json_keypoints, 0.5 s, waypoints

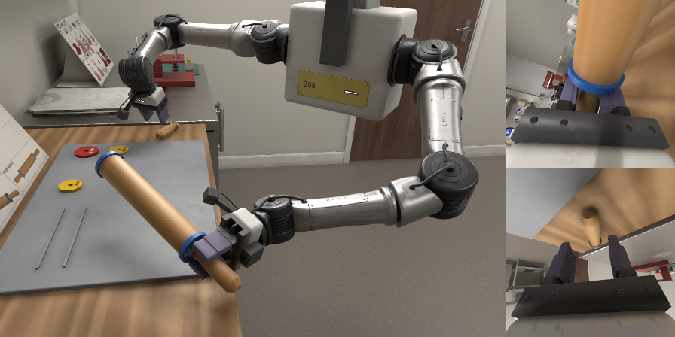R 287 -482 83, -43 -8 -90, 18 -98 0, 48. L 732 72 90, 98 -19 2, -3 -25 -97, 31. Base. Camera 1122 406 517, -75 -47 -46, -55 84 3
{"right": {"points": [338.2, -472.7, 190.8, 280.7, -448.3, 82.7, 292.8, -515.6, 82.8]}, "left": {"points": [614.1, 94.8, 87.2, 731.2, 65.5, 64.7, 732.6, 78.2, 114.3]}, "base": [0.0, 0.0, 0.000]}

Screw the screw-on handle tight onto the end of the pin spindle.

{"right": {"points": [312.1, -479.3, 137.3, 254.7, -454.8, 29.2, 266.8, -522.1, 29.2]}, "left": {"points": [615.0, 93.8, 88.3, 732.1, 65.4, 70.8, 733.4, 76.5, 110.9]}, "base": [0.2, 0.1, 0.000]}
